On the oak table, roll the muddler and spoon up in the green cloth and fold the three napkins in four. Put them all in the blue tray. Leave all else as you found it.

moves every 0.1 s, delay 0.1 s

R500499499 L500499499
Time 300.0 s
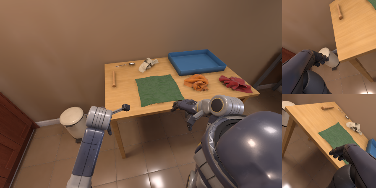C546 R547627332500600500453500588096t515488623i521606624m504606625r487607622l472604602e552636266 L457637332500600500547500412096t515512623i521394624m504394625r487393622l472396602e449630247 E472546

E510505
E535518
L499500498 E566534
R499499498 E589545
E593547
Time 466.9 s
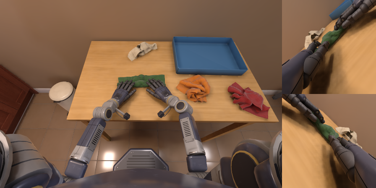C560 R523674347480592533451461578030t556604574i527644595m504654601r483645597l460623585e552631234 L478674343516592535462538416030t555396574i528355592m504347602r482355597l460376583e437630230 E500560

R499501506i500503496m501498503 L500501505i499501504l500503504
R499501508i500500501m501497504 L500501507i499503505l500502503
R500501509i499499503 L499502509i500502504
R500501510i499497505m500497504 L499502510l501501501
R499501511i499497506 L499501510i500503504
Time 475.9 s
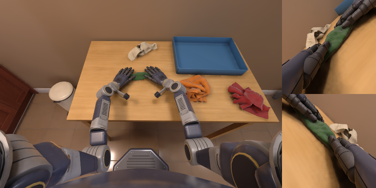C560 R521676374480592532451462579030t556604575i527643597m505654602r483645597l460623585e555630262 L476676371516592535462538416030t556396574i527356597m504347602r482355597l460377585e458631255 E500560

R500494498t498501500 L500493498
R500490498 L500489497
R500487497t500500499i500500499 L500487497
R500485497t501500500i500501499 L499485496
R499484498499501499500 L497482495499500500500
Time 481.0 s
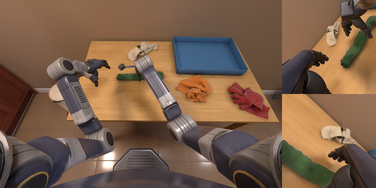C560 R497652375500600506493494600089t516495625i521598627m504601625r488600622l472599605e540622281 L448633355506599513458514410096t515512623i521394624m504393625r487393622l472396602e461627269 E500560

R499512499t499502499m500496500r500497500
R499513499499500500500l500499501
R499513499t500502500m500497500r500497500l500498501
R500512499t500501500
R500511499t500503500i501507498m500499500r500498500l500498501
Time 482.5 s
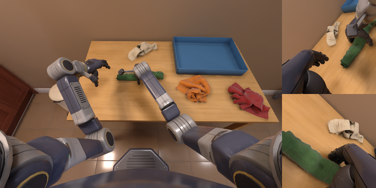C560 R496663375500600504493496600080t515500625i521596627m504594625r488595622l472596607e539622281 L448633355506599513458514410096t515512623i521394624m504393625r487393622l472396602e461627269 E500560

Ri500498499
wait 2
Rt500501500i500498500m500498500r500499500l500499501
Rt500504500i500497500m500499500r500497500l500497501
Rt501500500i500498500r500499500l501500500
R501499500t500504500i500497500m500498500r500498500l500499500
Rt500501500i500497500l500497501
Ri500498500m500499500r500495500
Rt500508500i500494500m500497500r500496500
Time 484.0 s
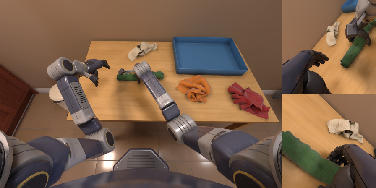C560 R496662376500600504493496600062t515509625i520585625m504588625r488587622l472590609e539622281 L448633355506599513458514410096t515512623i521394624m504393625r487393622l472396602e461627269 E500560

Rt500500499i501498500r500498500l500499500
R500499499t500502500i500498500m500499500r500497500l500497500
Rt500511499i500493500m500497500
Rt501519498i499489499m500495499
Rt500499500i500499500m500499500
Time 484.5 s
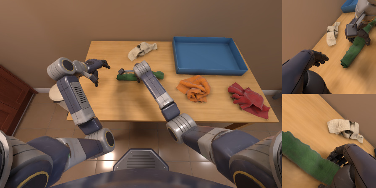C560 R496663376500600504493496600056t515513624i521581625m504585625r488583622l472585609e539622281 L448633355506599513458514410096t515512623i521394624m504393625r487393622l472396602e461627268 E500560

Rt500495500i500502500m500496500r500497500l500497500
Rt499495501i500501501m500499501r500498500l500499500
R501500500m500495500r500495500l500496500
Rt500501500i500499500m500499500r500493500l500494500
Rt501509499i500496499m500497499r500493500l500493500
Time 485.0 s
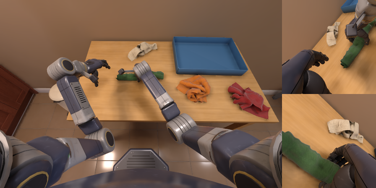C560 R496663376500600504493496600047t515516624i521577626m504580625r488581622l472583609e539622281 L448633355506599513458514410096t515512623i521394624m504393625r487393622l472396602e461627269 E500560

Rt501516498i500492499m500496499
Rt501518497i500491499m500495499r500497500l500497500
R500499499t501519495i500489498m500493499r500496500l500497500
R500499500t501516495i500490498m500493499r500495500l500495500
Ri500490498m500493499r500495500l500494500
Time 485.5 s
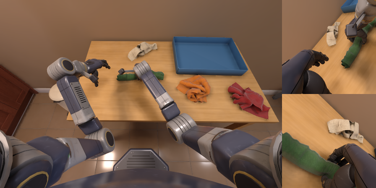C560 R496663376500600504493496600024t516532622i521569624m504574624r488573622l472575609e539622281 L448633355506599513458514410096t515512623i521394624m504393625r487393622l472396602e461627269 E500560

Rt501509498i500492499m500495500r500495500l500495500
Rt501509498i500491499m500496500r500496500l501495500
Rt501510497i500491498m500496500r500496500l501496500
Rt501512496i499490497m500496499r500496500l500495500
R500500500i499489497m500496499r500496500
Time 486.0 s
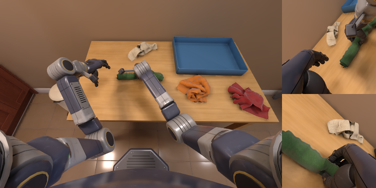C560 R496663376500600504493496600014t517537622i521565625m504567624r488566622l472569610e539621281 L448633355506599513458514410096t515512623i521394624m504393625r487393622l472396602e461627269 E500560

Rt501513495l500496500
hold
Rt501514495m500497500r500498499
Ri500489497
Rt500515495r500498500l500497499
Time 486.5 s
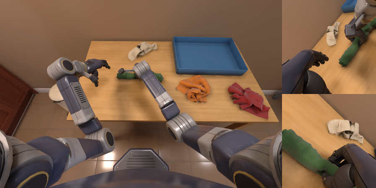C560 R496663377500600504493496600013t517536622i520564625m504564624r488563622l472565610e539621282 L448633355506599513458514410096t515512623i521394624m504393625r487393622l472396602e461627269 E500560

Rm500497499r500498500
R501498499i500489497
R501495499498500500500t500516494i500488497m500497499r500498500
R501493499497501500500l501498500
R500490499497501500500m500496499r500498500
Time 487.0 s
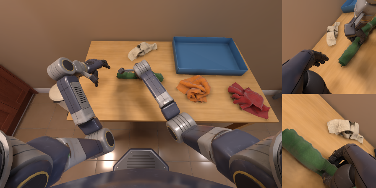C560 R496662377500600502493498600012t517537622i521564625m504563624r488561622l472563609e539621282 L448633355506599513458514410096t515512623i521394624m504393625r487393622l472396602e461627269 E500560

R500488498496501500500
R500486498495501500500t501517494l500498500
R500487499495501500500i500488496r500498499
R500488499495501500500l500498500
R500491498496501499500
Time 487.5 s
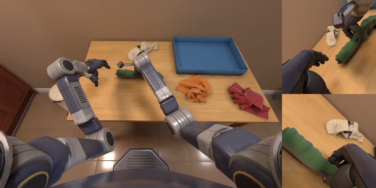C560 R496656376500600494495506600011t517536623i521563625m504562624r488561622l472563609e537618286 L448633355506599513458514410096t515512623i521394624m504393625r487393622l472396602e461627268 E500560

R501493498r500498500
R501496499499501500500
hold
R500499499500500500500
Rm500497499
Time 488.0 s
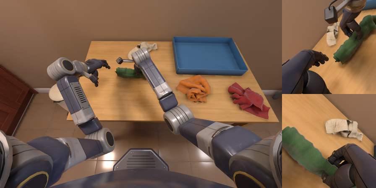C560 R496653376500599490497510599011t517536623i521563625m504562624r488560622l472562610e536616288 L448633354506599513458514410096t515512623i521394624m504393625r487393622l472396602e461627268 E500560

hold
hold
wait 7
R501497499500500498500
R501496499500500497500
R500494500500501496500
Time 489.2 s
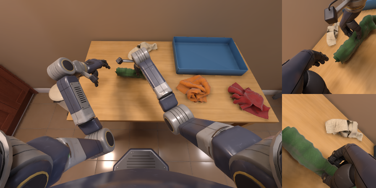C560 R496653376502599490497510599011t517536623i521562625m504562624r488560622l472562610e536616288 L448633354506599513458514410096t515512623i521394624m504393625r487393622l472396602e461627268 E500560

R501493500499501494500
R501493500499500494500
R500492501499500494500
R501492501499501494500
R502491501499501496500
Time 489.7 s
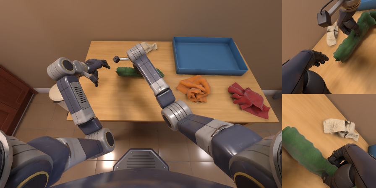C560 R497650376511599488499512599011t517536623i521562625m504562624r488560622l472562610e533613291 L448633354506599513458514410096t515512623i521394624m504393625r487393622l472396602e461627268 E500560

R503490500499500498500
R503489501499500499500
R504488502498500499500
R505486503
R507484504498500500500
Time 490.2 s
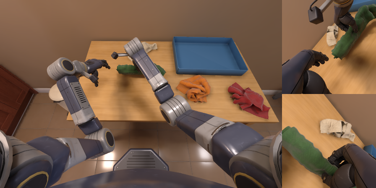C560 R498645377516598485500515599011t517536623i521562625m504562624r488560622l472562610e532609295 L448633354506599513458514410096t515512623i521394624m504393625r487393622l472396602e461627268 E500560

R507483505498500500500
R507483505498500500500
R508484504498500500500
R507485504498500500500
R506487503
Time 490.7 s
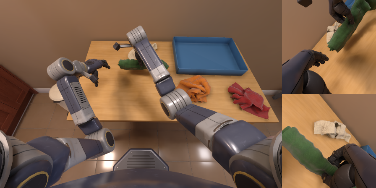C560 R501636380516597482500519598011t517536623i521562625m504562624r488560622l472562610e532605299 L448633354506599513458514410096t515512623i521394624m504393625r487393622l472396602e461627268 E500560

R505490502499500500500
R503493501
hold
hold
hold
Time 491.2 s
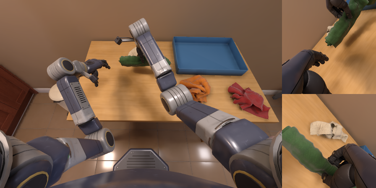C560 R503632382516597480500520598011t517536623i521562625m504562624r488560622l472562610e532602301 L448633354506599513458514410096t515512623i521394624m504393625r487393622l472396602e461627268 E500560

hold
hold
R506497500
R511495501
R516494501
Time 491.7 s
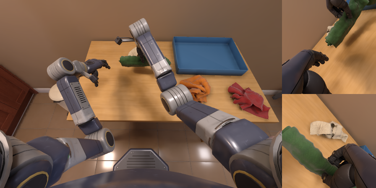C560 R504632382516597480500520598011t517536623i521562625m504562624r488560622l472562610e532602301 L448633354506599513458514410096t515512623i521394624m504393625r487393622l472396602e461627268 E500560

R518493502
R519492502
R518492502
R514494502
R510496501
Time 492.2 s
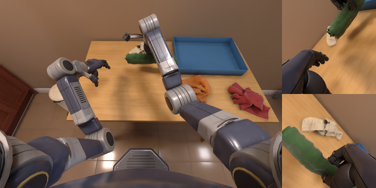C560 R513629384515597480500520598011t517536623i521562625m504562624r488560622l472562610e536602302 L448633354506599513458514410096t515512623i521394624m504393625r487393622l472396602e461627268 E500560

hold
hold
hold
hold
hold
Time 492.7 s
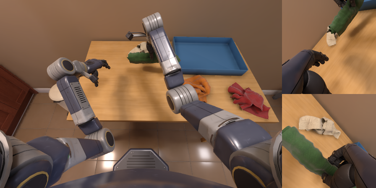C560 R516628384516597480500520598011t517536623i521562625m504562624r488560622l472562610e537602303 L448633354506599513458514410096t515512623i521394624m504393625r487393622l472396602e461627268 E500560

hold
R501498499 B500498500
B501497500
B501496500
B501495500
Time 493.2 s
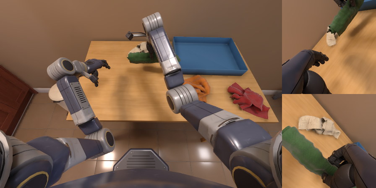C560 R516628384516597480500520598011t517536623i521562625m504562624r488560622l472562610e537602303 L448633354506599513458514410096t515512623i521394624m504393625r487393622l472396602e461627268 E500560

B501494500
B502494500
B502493500
B502492500
B502491500
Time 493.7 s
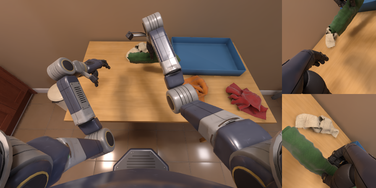C560 R516628384516597480500520598011t517536623i521562625m504562624r488560622l472562610e537602303 L448633354506599513458514410096t515512623i521394624m504393625r487393622l472396602e461627268 E500560

B503491500
B503491500
B502490500
B502490500
B503490500
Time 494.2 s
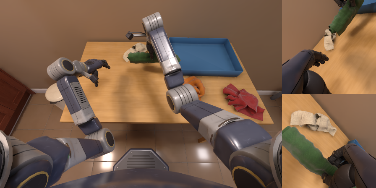C560 R516628384516597480500520598011t517536623i521562625m504562624r488560622l472562610e537602302 L448633354506599513458514410096t515512623i521394624m504393625r487393622l472396602e461627268 E500560

B503490500
B502490500
B502491500
B502491500
B502491500
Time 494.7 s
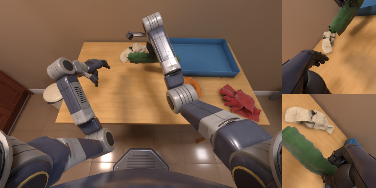C560 R516628384516597480500520598011t517536623i521562625m504562624r488560622l472562610e537602303 L448633354506599513458514410096t515512623i521394624m504393625r487393622l472396602e461627268 E500560

B502492500
B502493500
B502494500
B502495500
B501495500
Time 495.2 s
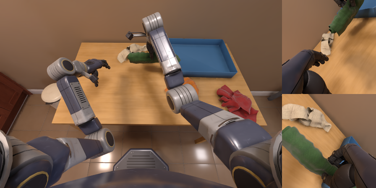C560 R516628384516597480500520598011t517536623i521562625m504562624r488560622l472562610e537602303 L448633354506599513458514410096t515512623i521394624m504393625r487393622l472396602e461627268 E500560

B501496500
B501497500
hold
hold
hold
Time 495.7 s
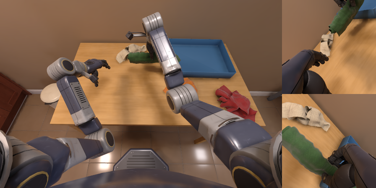C560 R516628384516597480500520598011t517536623i521562625m504562624r488560622l472562610e537602303 L448633354506599513458514410096t515512623i521394624m504393625r487393622l472396602e460627268 E500560

B500498500
B500497500
B501496500
B502495500
B502494500
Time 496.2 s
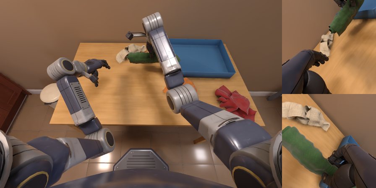C560 R516628384516597480500520598011t517536623i521562625m504562624r488560622l472562610e537602303 L448633354506599513458514410096t515512623i521394624m504393625r487393622l472396602e461627268 E500560

B502493500
B502492500
B502492500
B502492500
B502491500
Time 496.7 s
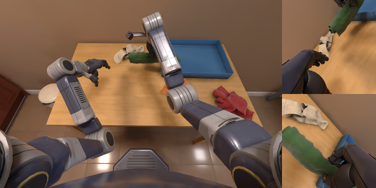C560 R516628384516597480500520598011t517536623i521562625m504562624r488560622l472562610e537602303 L448633354506599513458514410096t515512623i521394624m504393625r487393622l472396602e461627268 E500560

B502490500
B502490500
B503490500
B503490500
B503490500
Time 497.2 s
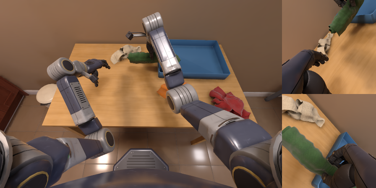C560 R516628384516597480500520598011t517536623i521562625m504562624r488560622l472562610e537602303 L448633354506599513458514410096t515512623i521394624m504393625r487393622l472396602e461627268 E500560

B502490500
B502491500
B502491500
R500499498 B502492500
B502493500
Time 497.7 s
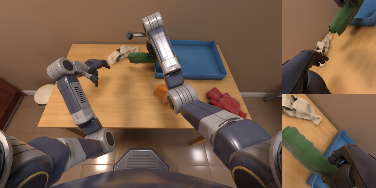C560 R516628384516597480500520598011t517536623i521562625m504562624r488560622l472562610e537602303 L448633354506599513458514410096t515512623i521394624m504393625r487393622l472396602e461627268 E500560

B502493500
B502494500
B501495500
B501496500
B501497500
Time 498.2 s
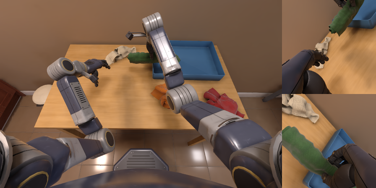C560 R516628384516597480500520598011t517536623i521562625m504562624r488560622l472562610e537602302 L448633354506599513458514410096t515512623i521394624m504393625r487393622l472396602e461627268 E500560

hold
hold
B500499500
B500498500
B500497500
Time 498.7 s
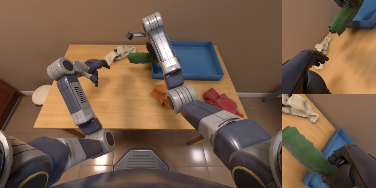C560 R516628384516597480500520598011t517536623i521562625m504562624r488560622l472562610e537602303 L448633354506599513458514410096t515512623i521394624m504393625r487393622l472396602e461627268 E500560

B501497500
B501495500
B502494500
B502493500
B502493500
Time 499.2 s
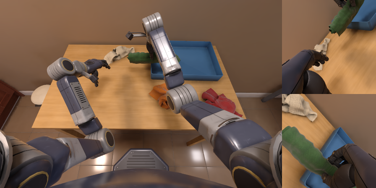C560 R516628384516597480500520598011t517536623i521562625m504562624r488560622l472562610e537602303 L448633354506599513458514410096t515512623i521394624m504393625r487393622l472396602e461627268 E500560

B502492500
B502492500
B502491500
B502491500
B503490500
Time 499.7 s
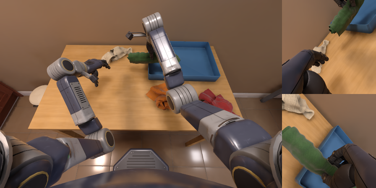C560 R516628384516597480500520598011t517536623i521562625m504562624r488560622l472562610e537602303 L448633354506599513458514410096t515512623i521394624m504393625r487393622l472396602e461627268 E500560

B503490500
B502490500
B502490500
B503490500
B503491500
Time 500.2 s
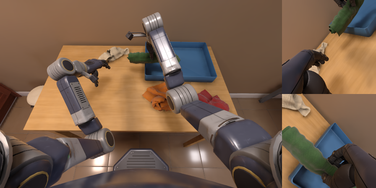C560 R516628384516597480500520598011t517536623i521562625m504562624r488560622l472562610e537602302 L448633354506599513458514410096t515512623i521394624m504393625r487393622l472396602e461627268 E500560

B502491500
B502492500
B502492500
B502493500
B501494500
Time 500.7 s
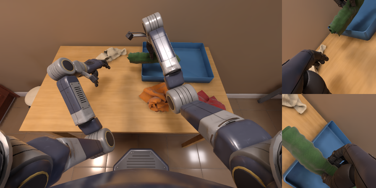C560 R516628384516597480500520598011t517536623i521562625m504562624r488560622l472562610e537602303 L448633354506599513458514410096t515512623i521394624m504393625r487393622l472396602e461627268 E500560

B501495500
B501496500
B501497500
B501498500
hold
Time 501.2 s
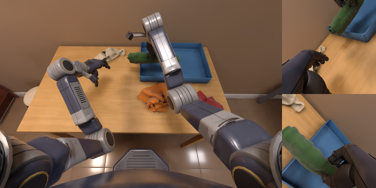C560 R516628384516597480500520598011t517536623i521562625m504562624r488560622l472562610e537602303 L448633354506599513458514410096t515512623i521394624m504393625r487393622l472396602e461627268 E500560

B501495500
B503486500
B505479500
B505482500
hold
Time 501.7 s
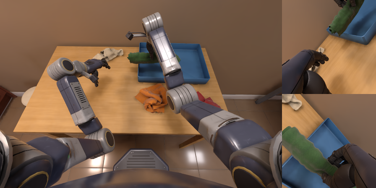C560 R517627384516597480500520598011t517536623i521562625m504562624r488560622l472562610e539602303 L449633355507599513458515410096t515512623i521394624m504393625r487393622l472396602e463627269 E500560

hold
hold
hold
hold
hold
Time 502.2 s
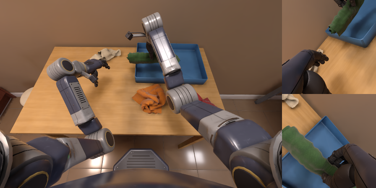C560 R516627384516597480500520598011t517536623i521562625m504562624r488560622l472562610e538602303 L448633354506599513459515410096t515512623i521394624m504393625r487393622l472396602e462627268 E500560

hold
hold
hold
hold
hold
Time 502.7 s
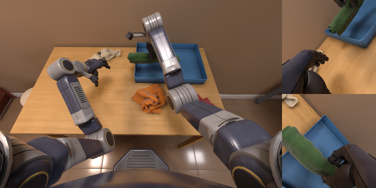C560 R516628384516597480500520598011t517536623i521562625m504562624r488560622l472562610e537602302 L448633354506599513458514410096t515512623i521394624m504393625r487393622l472396602e460627268 E500560

R507500501
R515500504
R520501507
R522501508
R524502508
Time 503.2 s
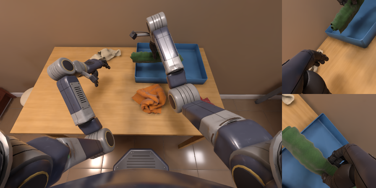C560 R521628386516597480500520598011t517536623i521562625m504562624r488560622l472562610e539602303 L448633354506599513458514410096t515512623i521394624m504393625r487393622l472396602e461627268 E500560

R525503508
R524503508
R522503507
R519504506
R515505505
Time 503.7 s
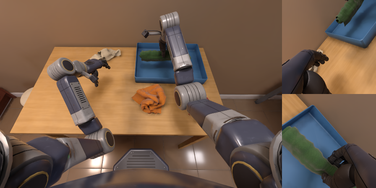C560 R534630391516597480500520598011t517536623i521562625m504562624r488560622l472562610e545601305 L448633354506599513458514410096t515512623i521394624m504393625r487393622l472396602e461627268 E500560

R510506503
R506506501
R505510500499500500500
R505512500
R505514500
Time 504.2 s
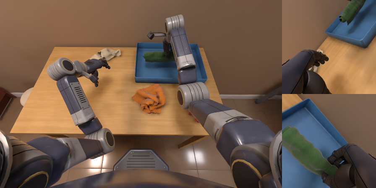C560 R540635394516597479500521598011t517536623i521562625m504562624r488560622l472562610e547601305 L448633354506599513458514410096t515512623i521394624m504393625r487393622l472396602e461627268 E500560

R504515500500500500500
R503515500499500500500
R503515500499500501500
R502514499499500501500
R501513499
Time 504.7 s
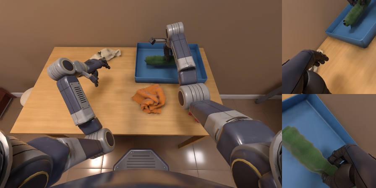C560 R542644394515596478500523597011t517536623i521562625m504562624r488560622l472562610e548602305 L448633354506599513458514410096t515512623i521394624m504393625r487393622l472396602e461627268 E500560

R501511499499501500500
R501510497499501501500
R500508495499500501500
R500508493498500501500
R500508492498501502500
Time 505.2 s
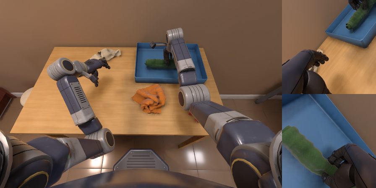C560 R542651393513596475500525597011t517536623i521562625m504562624r488560622l472562610e548603304 L448633354506599513458514410096t515512623i521394624m504393625r487393622l472396602e461627268 E500560

R501508490498501502500
R501507490498500502500
R501506490498500502500
R501505490498501502500
R500505491498501502500
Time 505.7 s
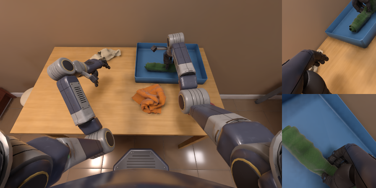C560 R542655389509595471500529596011t517536623i521562625m504562624r488560622l472562610e549606302 L448633354506599513458514410096t515512623i521394624m504393625r487393622l472396602e461627268 E500560

R500504491498501503500
R501505490498501503500
R501504491499501502500l500498500
R500504491499501502500
R500504491499501503500
